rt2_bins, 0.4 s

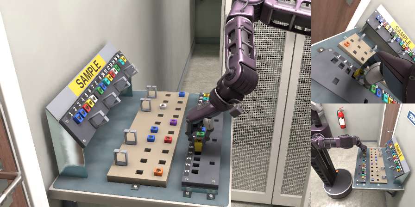R 469 13 65, 0 1 -100, 100 3 0, 7, tips 13 25 104, 14 53 105, 5 37 54, -8 34 48, -18 34 44. Base. Camera 380 789 597, 22 -85 -47, -97 -23 -5

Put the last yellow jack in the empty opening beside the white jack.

0 128 128 126 128 128 128 255 128 128 128 128 128 128 128 128 128 128 128 128 128 128 128 128 128 128
